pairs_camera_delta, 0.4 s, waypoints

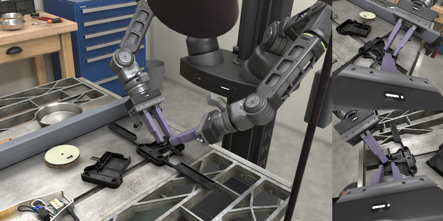R -7 78 1004, 48 87 -11, -71 32 -63, 27. L 25 89 987, -81 35 46, 30 -43 85, 0. Camera 567, 2 -88 -47

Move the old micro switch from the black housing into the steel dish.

R: position x=+1 y=-9 z=-6 rotation rx=+0.0 ry=-0.2 rz=-0.1 grip=-26 | L: position x=+2 y=+16 z=+7 rotation rx=-0.1 ry=+0.5 rz=-2.0 grip=+1
